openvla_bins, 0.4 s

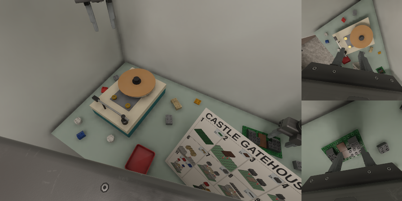R 531 162 571, 3 53 85, 80 49 -34, 54. L -147 -238 437, 0 57 82, 95 -26 18, 42. Base. Camera 627, 0 -57 -82

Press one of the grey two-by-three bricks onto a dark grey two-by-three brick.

195 149 114 137 169 168 126 128 128 128 128 128 128 98 128 128 128
